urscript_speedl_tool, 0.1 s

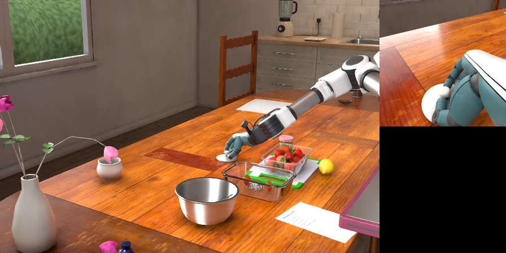R 139 627 1732, -60 80 -2, -12 -7 99, 7, tips 18 33 106, 18 65 108, 7 43 74, -10 40 66. Camera 643, 0 28 96, 100 0 0

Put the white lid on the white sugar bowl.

speedl(in_tool([0.000, 0.000, 0.000, 0.00, 0.00, 0.00]), a=5)
rq_move(250)
set_thumb([0.005, 0.023, -0.006])
set_index([0.005, -0.025, -0.005])
set_middle([0.000, 0.000, -0.015])
set_ring([0.000, 0.000, -0.015])
